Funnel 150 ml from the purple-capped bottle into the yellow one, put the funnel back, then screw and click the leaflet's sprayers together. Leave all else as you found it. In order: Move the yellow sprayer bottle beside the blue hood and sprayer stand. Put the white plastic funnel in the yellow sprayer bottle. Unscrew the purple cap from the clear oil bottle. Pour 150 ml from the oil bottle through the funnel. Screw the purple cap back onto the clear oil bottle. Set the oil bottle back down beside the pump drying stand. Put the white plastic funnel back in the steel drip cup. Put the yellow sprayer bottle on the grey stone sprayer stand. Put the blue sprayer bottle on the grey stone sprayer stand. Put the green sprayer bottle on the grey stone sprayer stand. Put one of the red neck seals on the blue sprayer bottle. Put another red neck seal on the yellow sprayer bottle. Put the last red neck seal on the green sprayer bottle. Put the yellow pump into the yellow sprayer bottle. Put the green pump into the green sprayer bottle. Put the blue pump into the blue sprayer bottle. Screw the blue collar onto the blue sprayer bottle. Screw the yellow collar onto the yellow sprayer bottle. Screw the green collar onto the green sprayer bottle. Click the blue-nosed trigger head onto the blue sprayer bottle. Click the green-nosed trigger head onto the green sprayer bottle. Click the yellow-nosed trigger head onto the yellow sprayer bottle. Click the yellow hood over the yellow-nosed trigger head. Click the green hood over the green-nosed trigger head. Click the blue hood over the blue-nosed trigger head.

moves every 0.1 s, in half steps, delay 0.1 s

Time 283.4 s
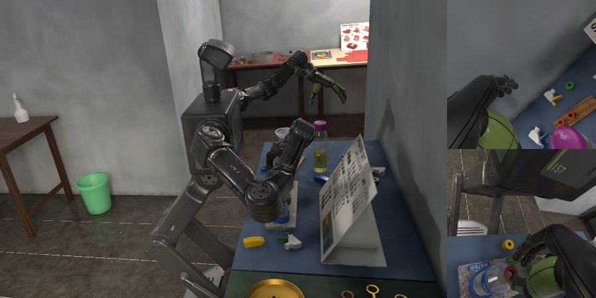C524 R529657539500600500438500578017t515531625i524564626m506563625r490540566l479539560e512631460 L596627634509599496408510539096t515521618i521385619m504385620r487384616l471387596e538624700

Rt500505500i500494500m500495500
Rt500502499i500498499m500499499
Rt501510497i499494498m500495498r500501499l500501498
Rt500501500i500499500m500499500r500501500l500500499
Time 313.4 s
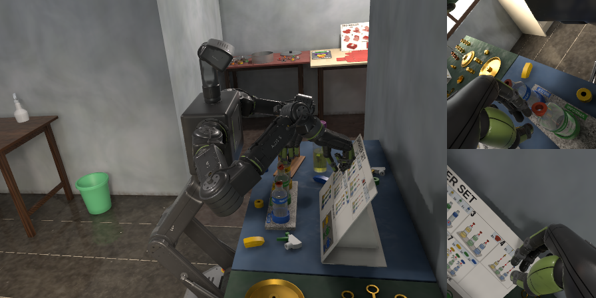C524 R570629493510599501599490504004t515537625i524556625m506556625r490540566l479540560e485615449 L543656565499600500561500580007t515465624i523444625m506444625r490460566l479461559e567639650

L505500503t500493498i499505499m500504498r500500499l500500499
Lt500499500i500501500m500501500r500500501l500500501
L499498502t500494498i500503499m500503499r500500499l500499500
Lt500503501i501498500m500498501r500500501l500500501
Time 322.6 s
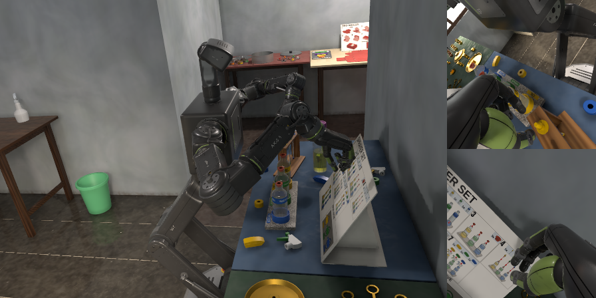C524 R570628493510599501599490504004t515537625i524556625m506556625r490540566l479540560e485615449 L548654632500600500561500579015t515474625i515433626m506457575r490460566l479461560e525625707

L497546501
L497534501
L497520501
L498508499501500498500
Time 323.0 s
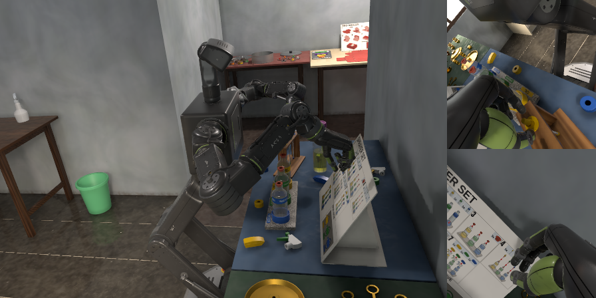C524 R570628493510599501599490504004t515537625i524556625m506556625r490540566l479540560e485615449 L547663632499600500561501579015t515474625i515433626m506457575r490460566l479461560e523626708

hold
hold
L499498502
Lt500493500i500506500
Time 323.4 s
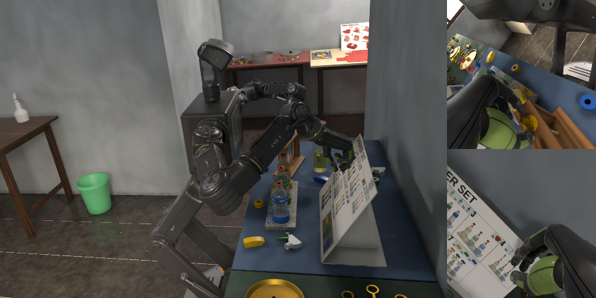C524 R570629493510599501599490504004t515537625i524556625m506556625r490540566l479540560e485615449 L548664632500600500561500579015t515474625i515433626m506457575r490460566l479461560e523626708

hold
Lt500493500i500506500
Lt500494500i500506500
Lt500494500i501506500
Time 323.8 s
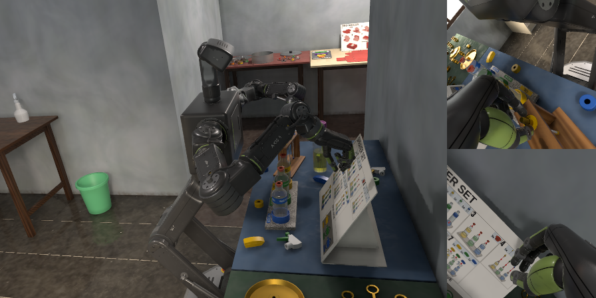C524 R570629493510599501599490504004t515537625i524556625m506556625r490540566l479540560e485615449 L548664632500600500561500579004t515467625i516439626m506457575r490460566l479461560e522626708

Lt500494500i501507500
Lt500498499
Lt501493497i501507497m500500499l500500499
Lt501487495i502512495m500500497r500500497l500500498
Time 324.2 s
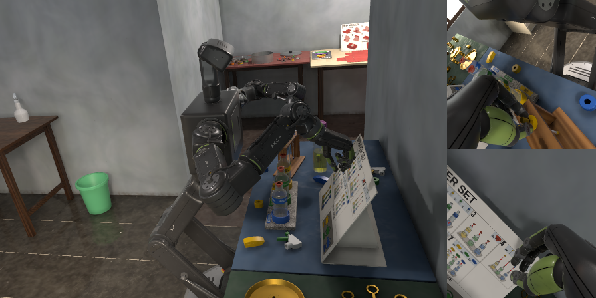C524 R570628493510599501599490504004t515537625i524556625m506556625r490540566l479540560e485615449 L548663632500600500561500579000t515464625i516444627m506457575r490460566l479461560e522626708

Lt502483494i503514494l501500497
Lm500500497r500500497
Li502515494m500500497r500500497l501499497
L497496501m500500497r500500497
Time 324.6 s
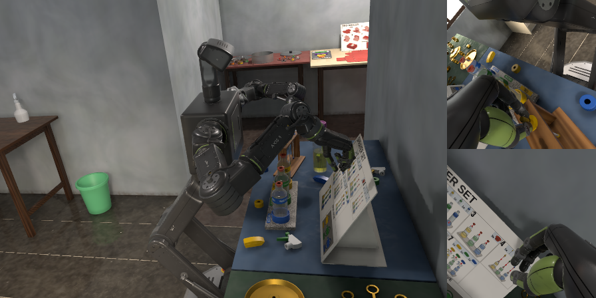C524 R570629493510599501599490504004t515537625i524556625m506556625r490540566l479540560e485615449 L548664632500600500561500579000t515463624i518444626m506456571r490460562l479461557e522626708

L497486501m500500497r500500497l500500498
L500470500m500500497r500499497l500500498
L500456500
L497452501m500500497r500499498l500499498
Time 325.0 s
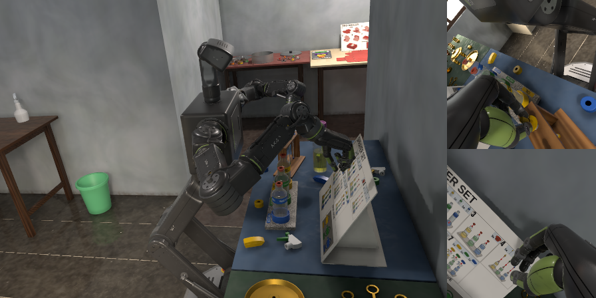C524 R570628493510599501599490504004t515537625i524556625m506556625r490540566l479540560e485615449 L548659632500600500561500579000t515463624i516444626m506456567r490460559l479460553e523626708

L497468501
Lm500500497r499499498
hold
Lt503485495m500499498r500499499l500499499
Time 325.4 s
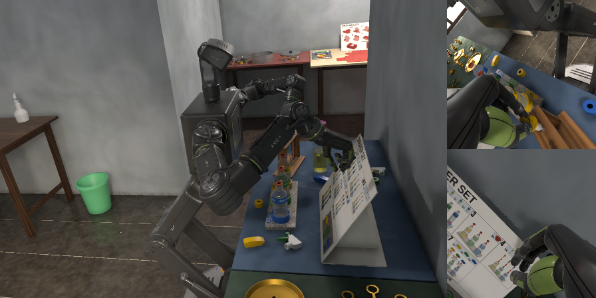C524 R570629493510599501599490504004t515537625i524556625m506556625r490540566l479540560e485615449 L548654632500600500561500579000t515463624i516444626m506456564r490459557l479460552e524626707

L499498502
L499488502499500502500
L500476500498500503500r499498499
L500456500497500505500
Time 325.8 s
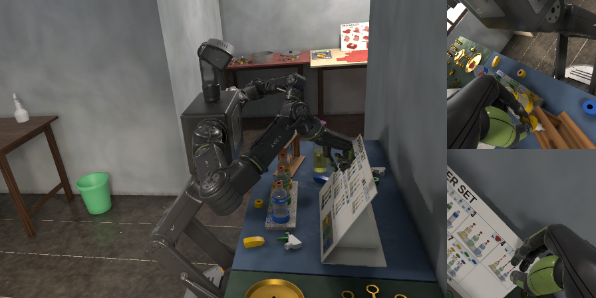C524 R570629493510599501599490504004t515537625i524556625m506556625r490540566l479540560e485615449 L548653633499600500561501579000t515463624i516444626m506455563r490458556l478459551e525626707

L501438503495500507500
L499422502
L499414502499500502500e537490482
L497410501e541484479
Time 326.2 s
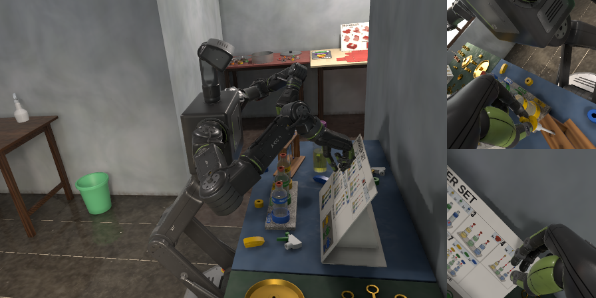C524 R570629493510599501599490504004t515537625i524556625m506556625r490540566l479540560e485615449 L548639633496600497561505579000t515463624i516444626m506455563r489457556l478459551e529625705

L497412501
L498418496
L495428489499502502500
L491450467499508502500
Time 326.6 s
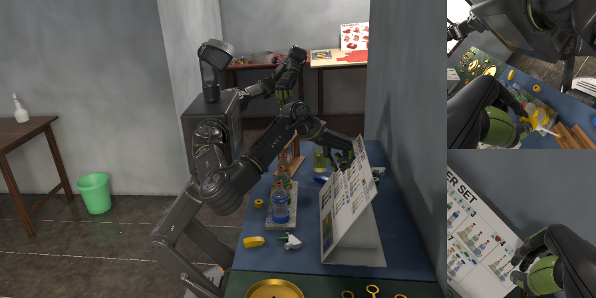C524 R570628493510599501599490504004t515537625i524556625m506556625r490540566l479540560e485615449 L548620632496600497561505579000t515463624i516444626m506455563r489457556l478459551e539622700

L487474440500512500500
L483496408500518500500
L479510386500522500500e577498409
L478516380500522500500e572498399
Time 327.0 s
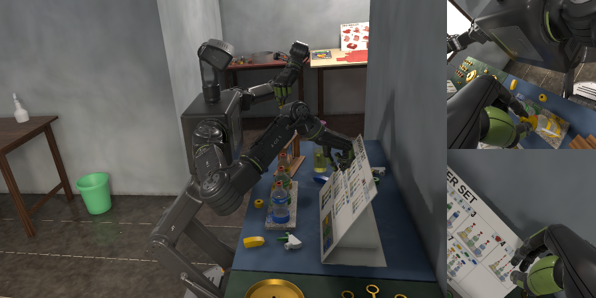C524 R570628493510599501599490504004t515537625i524556625m506556625r490540566l479540560e485615449 L545616617495600497569505572000t515463624i516444626m506455563r489457556l478459551e552620688

L477516392498520499500e558500401
L482514420498516499500e538500427
L487508448498510499500
L494504477
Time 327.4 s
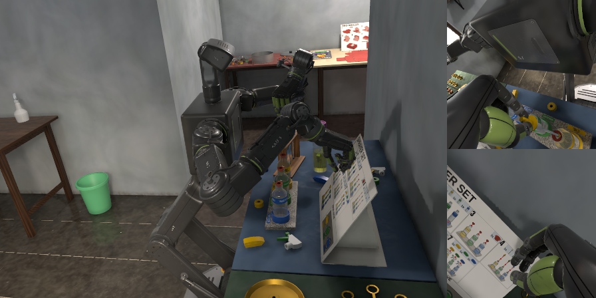C524 R570629493510599501599490504004t515537625i524556625m506556625r490540566l479540560e485615449 L542620596495600499579504562000t515463624i516444626m506455563r489457556l478459551e565619668

hold
hold
hold
hold
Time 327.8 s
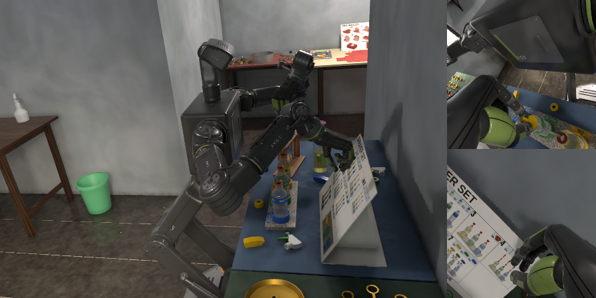C524 R570629493510599501599490504004t515537625i524556625m506556625r490540566l479540560e485615449 L542620594495600498579505561000t515463624i516444626m506455563r489457556l478459551e566619665

hold
L498504503
L498510503498500499500
L498524503
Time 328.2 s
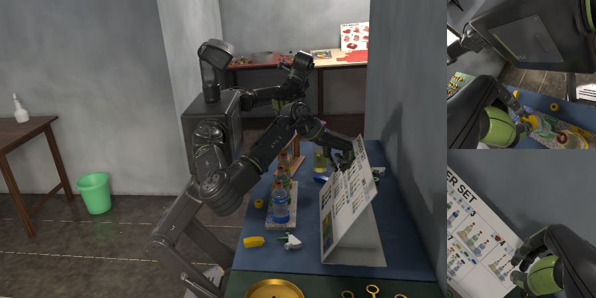C524 R570629493510599501599490504004t515537625i524556625m506556625r490540566l479540560e485615449 L541621594495600498579505561000t515463624i516444626m506455563r489457556l478459551e566620665

L498538503498500499500
L498552503
L499556502
L499558502
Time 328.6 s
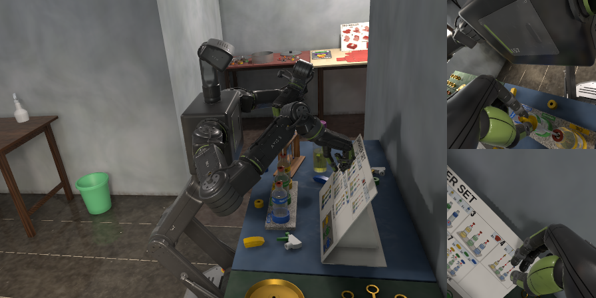C524 R570629493510599501599490504004t515537625i524556625m506556625r490540566l479540560e485615449 L541630594496600497579505561000t515463624i516444626m506455563r489457556l478459551e565625667

L498558503
L498556503
L499556502
L499558502
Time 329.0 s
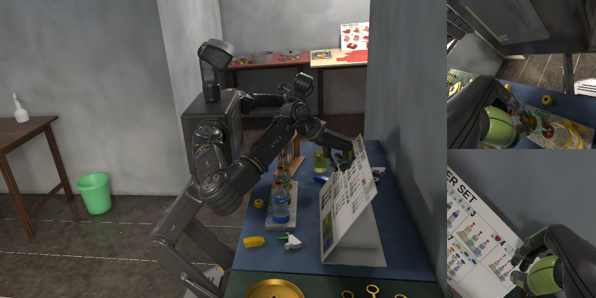C524 R570629493510599501599490504004t515537625i524556625m506556625r490540566l479540560e485615449 L541643594496600497579505561000t515463624i516444626m506455563r489457556l478459551e562633670

L497556501
L496546502
L498536503
L499524502
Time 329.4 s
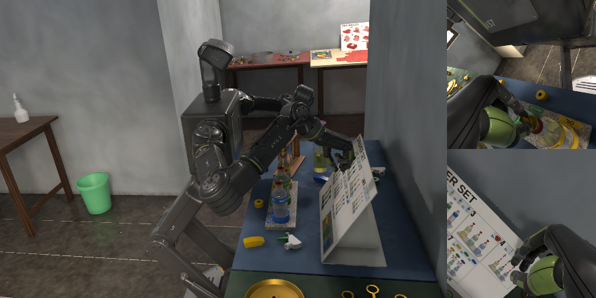C524 R570629493510599501599490504004t515537625i524556625m506556625r490540566l479540560e485615449 L541655594495600498579505561000t515463624i516444626m506455563r489457556l478459551e558640673

L499516502
hold
hold
hold
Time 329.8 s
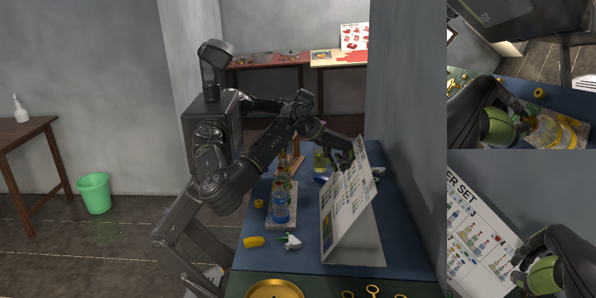C524 R570629493510599501599490504004t515537625i524556625m506556625r490540566l479540560e485615449 L541658594496600497579505561000t515463624i516444626m506455563r489457556l478459551e556642674

Lt502489497i502511496
Lt501496499i501504499
Lt500501500i500499500
Lt500503500i499497500
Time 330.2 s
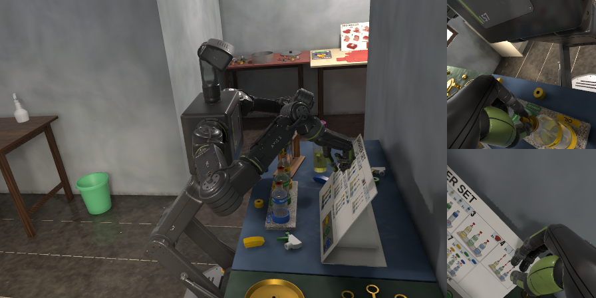C524 R570629493510599501599490504004t515537625i524556625m506556625r490540566l479540560e485615449 L541658594496600497579505561000t515463625i516444626m506455563r489457556l478459551e556642674

Lt500505500i499495500
Lt500511499i499488499m500502503r500502504l500500503
Lt500509500i499490500m500503505l500501503
Lt500505500i500494500m500500506r500502507l501502506
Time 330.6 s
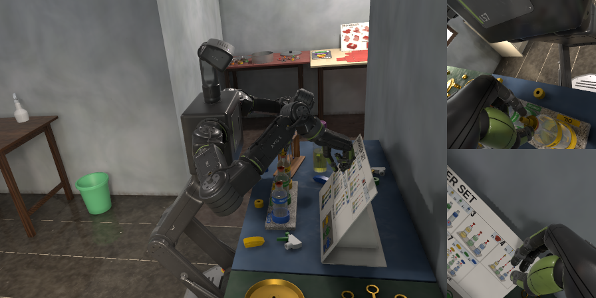C524 R570629493510599501599490504004t515537625i524556625m506556625r490540566l479540560e485615449 L541658594496600497579505561011t515471624i515435625m506456565r490458558l478459553e556642674

Li500499500m500500504r500500504
Li500501500r500500504l500500503
Lm500500502l500500502
L499492502m500500502r500500502
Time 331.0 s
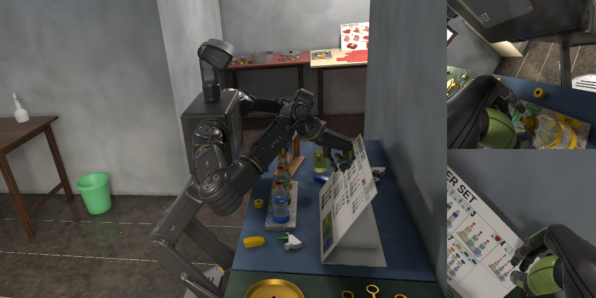C524 R570629493510599501599490504004t515537625i524556625m506556625r490540566l479540560e485615449 L541658594496600497579505561015t515474624i515432626m507457569r490459564l478460558e556642674

L498482503m500500502
L500468510m500500502r500501501l501500501
L504460522500498500500m500500502r500501501
L512464550500492500500m500500502e483470546
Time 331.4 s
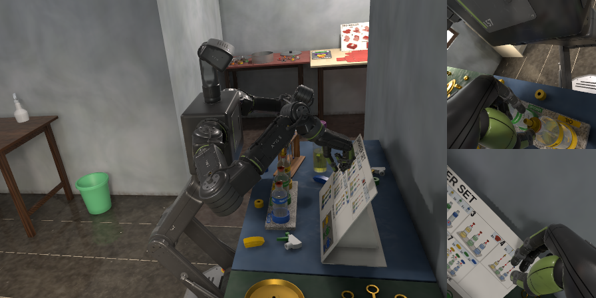C524 R570629493510599501599490504004t515537625i524556625m506556625r490540566l479540560e485615449 L542653596496600497579505561015t515474624i515432626m507457572r490459565l479461559e557641674

L519476578501488498500
L525486602502486497500m500499502
L527492616502484497500
L530496622504484498500
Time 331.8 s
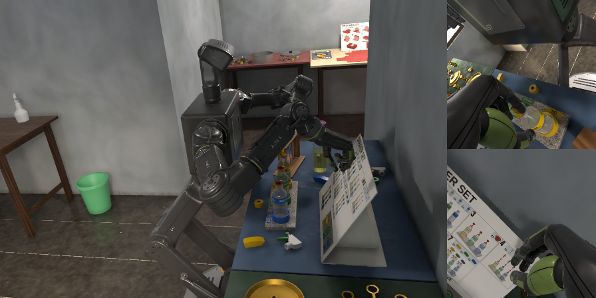C524 R570628493510599501599490504004t515537625i524556625m506556625r490540566l479540560e485615449 L546648613498600498573503568015t515474624i515432626m507457574r490460566l479461559e549635688

L529496620504484498500
L528496611504484498500
L524498599502486497500
L516498572501490498500
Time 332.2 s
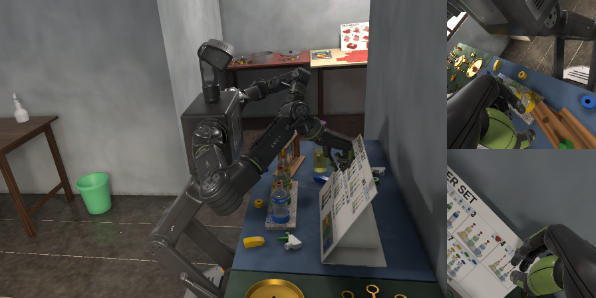C524 R570628493510599501599490504004t515537625i524556625m506556625r490540566l479540560e485615449 L553648638499600499564501577015t515474624i515432626m507456575r490460566l479461559e529626705

L509498543503494499500
L504498519
L501498506
hold
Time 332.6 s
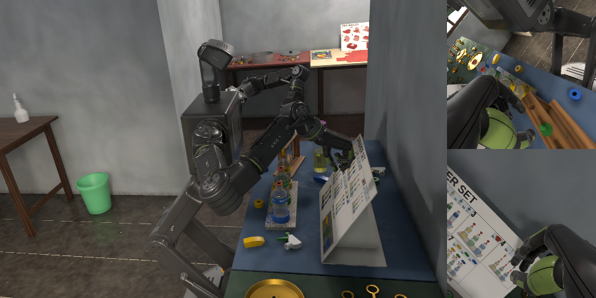C524 R570628493510599501599490504004t515537625i524556625m506556625r490540566l479540560e485615449 L555647646500600500561500579015t515474624i515432626m507456575r490460566l479461559e520621710

hold
L498510499
L498524499
L498540499
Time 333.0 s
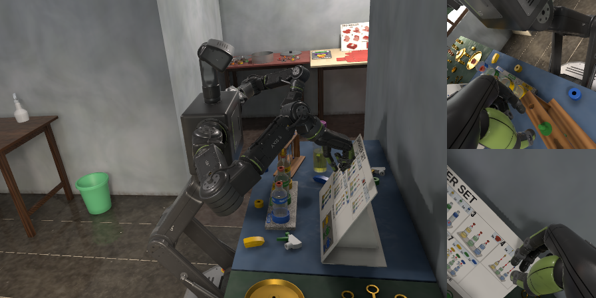C524 R570628493510599501599490504004t515537625i524556625m506556625r490540566l479540560e485615449 L555649646500600500561500579015t515474624i515432626m507456575r490460566l479461559e520621710

L497548501501498498500
L497550501
L498544499
L498532499
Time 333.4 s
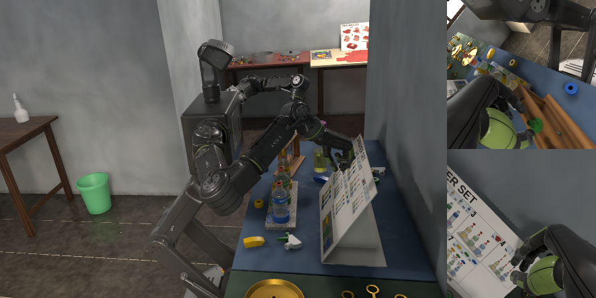C524 R570628493510599501599490504004t515537625i524556625m506556625r490540566l479540560e485615449 L555660646500600500561500580015t515474624i515432626m507456575r490460566l479461559e518620711

L498522499
hold
hold
L499498502
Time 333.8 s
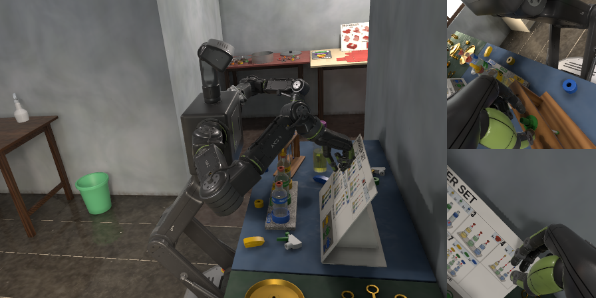C524 R570628493510599501599490504004t515537625i524556625m506556625r490540566l479540560e485615449 L555664646500600500561500580015t515474624i515432626m507456575r490460566l479461559e517621711

hold
Lt500495500i500506500
hold
Lt500495500i500506500
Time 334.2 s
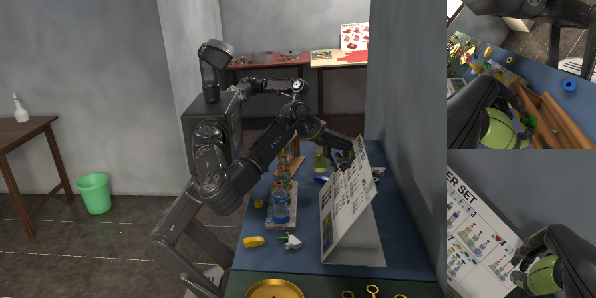C524 R570628493510599501599490504004t515537625i524556625m506556625r490540566l479540560e485615449 L555664646500600500561500580011t515472625i515435626m507456575r490460566l479461559e517620711

Lt500495500i501507500
Lt500495500i501506500
Lt500495500i501507500
Lt500495500
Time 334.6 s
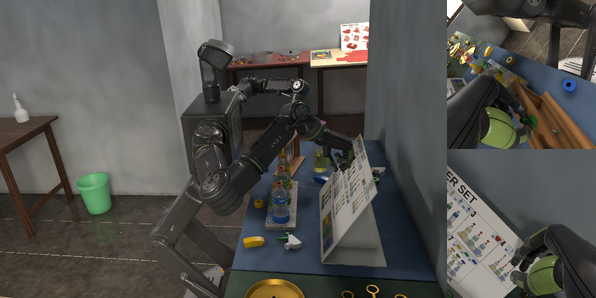C524 R570628493510599501599490504004t515537625i524556625m506556625r490540566l479540560e485615449 L555664646500600500561500580002t515466625i516442626m507456575r490460566l479461559e517620711

Lt500498500i501504499
Lt500493498i501509497m500500498r500500499l500500499
Lt501488495i502513494m500500497r500500497l500500497
Lt501485494i502516493m500500497
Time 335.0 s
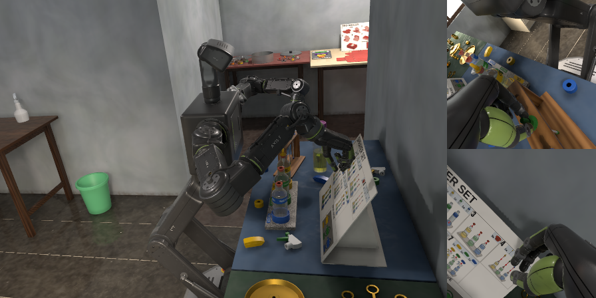C524 R570628493510599501599490504004t515537625i524556625m506556625r490540566l479540560e485615449 L555664646500600500561500580000t515465625i516444626m507456574r490460565l479461559e517620711

Li503515494m500500497r500500497l501500497
L497496501t502485495i503516494m500500497r500500497l501499498
L497484501m500500497l501499498
L500470500i502516494m500500497r500499497l500500498
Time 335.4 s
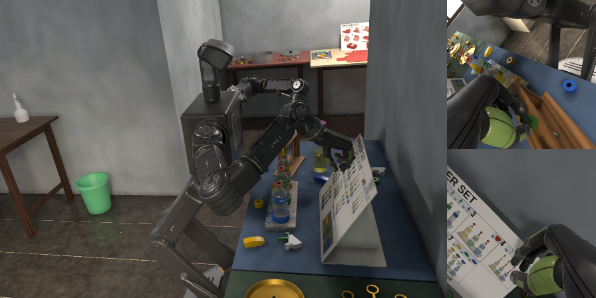C524 R570629493510599501599490504004t515537625i524556625m506556625r490540566l479540560e485615449 L555663646500600500561500580000t515464624i517445626m507456570r490460561l479460555e517620711

L500456500
L499452502m500500497r500499497l500500498
L499468502
Lm500500497r500499498l500499498
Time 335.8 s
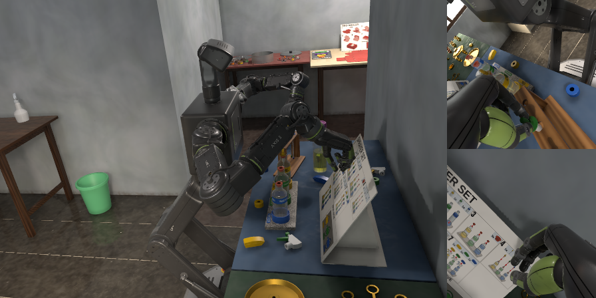C524 R570628493510599501599490504004t515537625i524556625m506556625r490540566l479540560e485615449 L555655646501600500561499580000t515464624i516445626m507456566r490459558l478460553e518620711

hold
hold
L498488499498500503500m500499498r500499499l500499499
L498474499497500505500
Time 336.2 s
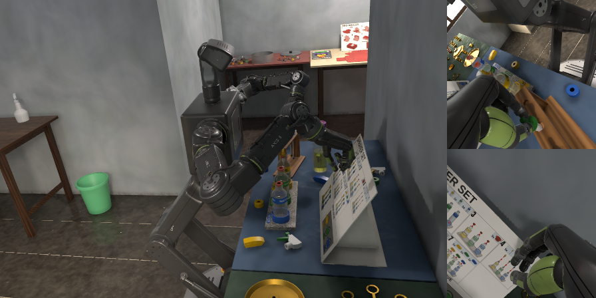C524 R570628493510599501599490504004t515537625i524556625m506556625r490540566l479540560e485615449 L555654646500600500561500580000t515464624i516445626m507456564r490458557l478459552e518620710

L500454500495500507500e512498496
L499438502495500507500
L499424502497500505500
L497418501
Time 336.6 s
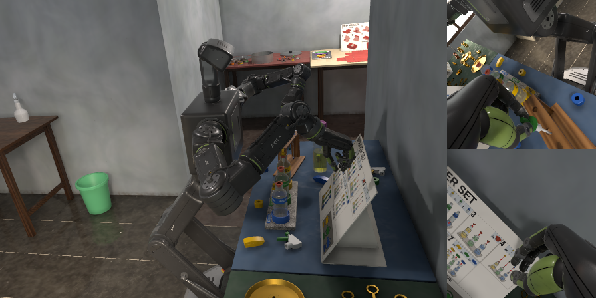C524 R570628493510599501599490504004t515537625i524556625m506556625r490540566l479540560e485615449 L555643646496600497560505580000t515464624i516445626m507455563r490458556l478458551e521620709

L498420499
L498428499
L498444499
L499458497
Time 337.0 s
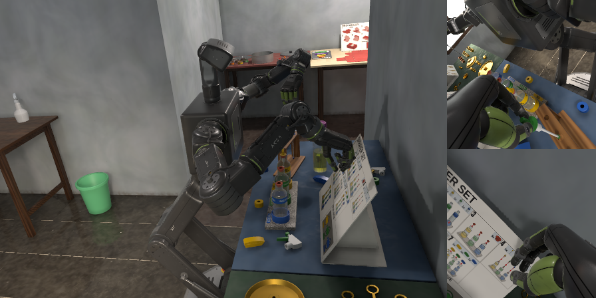C524 R570629493510599501599490504004t515537625i524556625m506556625r490540566l479540560e485615449 L555627646496600496561506579000t515464624i516445626m507455563r490458556l478458551e529621706

L506472487
L518482474
L541496448e561508457
L558504426e572496445
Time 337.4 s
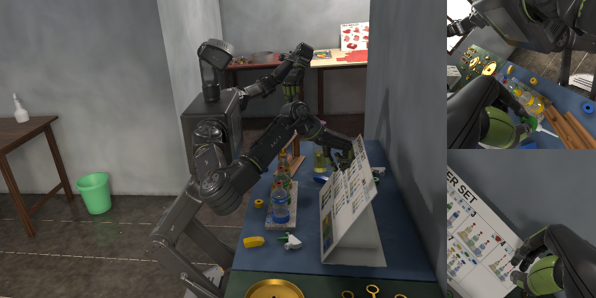C524 R570628493510599501599490504004t515537625i524556625m506556625r490540566l479540560e485615449 L558622642495600497561505579000t515464624i516445626m507455563r490458556l478458551e536622701

L569510414e572492438
L565510416500500500500e560488441
L550508435e546486451
L532506457e528496466
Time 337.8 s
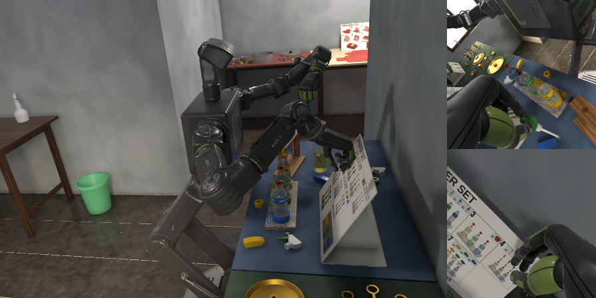C524 R570628493510599501599490504004t515537625i524556625m506556625r490540566l479540560e485615449 L573624624494600497561506579000t515464624i516445626m507455563r490458556l478458551e551620689

Re504504501 L515504481e514500483
hold
L498500503
hold
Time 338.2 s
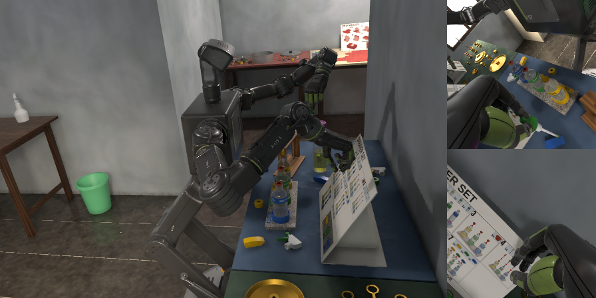C524 R570629493510599501599490504004t515537625i524556625m506556625r490540566l479540560e485615449 L576625621495600497561506579000t515464624i516445626m507455563r490458556l478458551e555620684

B499499500
B494492500
B486480500
B478468500
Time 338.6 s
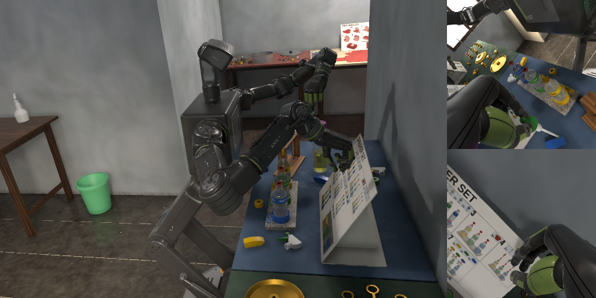C524 R569629493510600501599490504004t515537625i524556625m506556625r490540566l479540560e484615448 L575626620494600496561507579000t515464624i516445626m507455563r490458556l478458551e554619683

B474463500
B477467499
B484478499
B494491500
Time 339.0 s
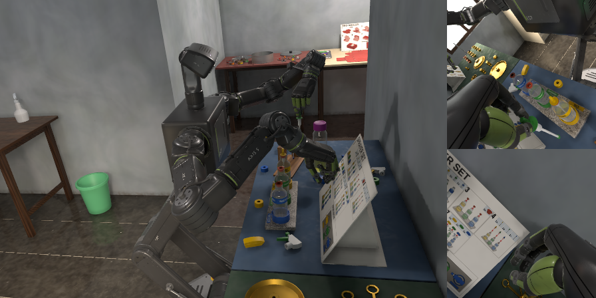C524 R553628477511599502599489503004t515537625i524556625m506556625r490540566l479540560e471615436 L559624604496600497561505579000t515464624i516445626m507455563r490458556l478458551e542619671

R515498520496500502500
hold
hold
hold
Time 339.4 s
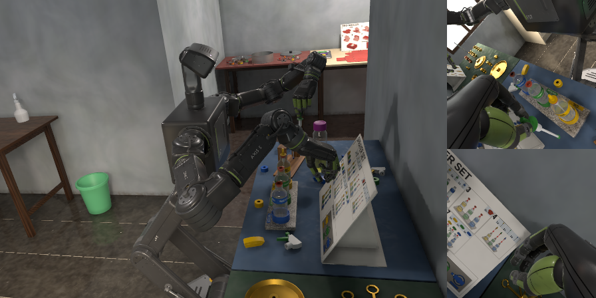C524 R556628480510600500599490504004t515537625i524556625m506556625r490540566l479540560e471615435 L562626607494600496560507579000t515464624i516445626m507455563r490458556l478458551e540620670

R488498489
hold
hold
hold
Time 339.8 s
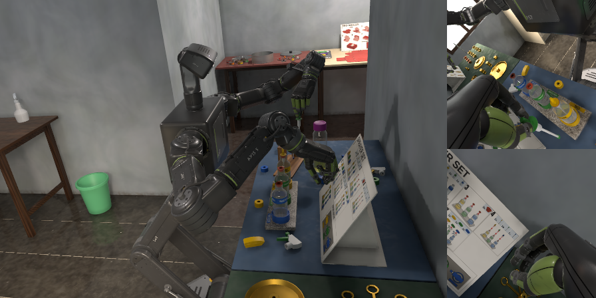C524 R554628478510599501599490504004t515537625i524556625m506556625r490540566l479540560e470615434 L560625605495600497561506579000t515464624i516445626m507455563r490458556l478458551e540619669

Lt504485495i503515494
L494498498
L484494481
L473492462
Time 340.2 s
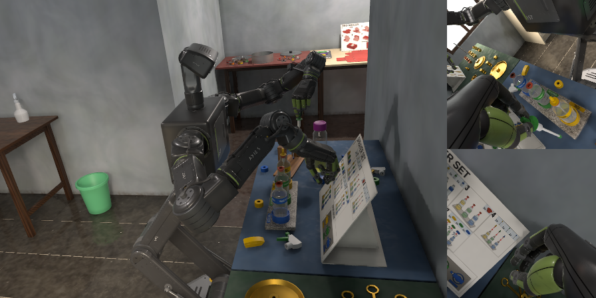C524 R555629478510600500599490504004t515537625i524556625m506556625r490540566l479540560e470615434 L560625605495600497561506579000t516464624i517445626m507455563r490458556l478458551e540619669

L456490436
L443488413
L435484400
L430484396e533484445
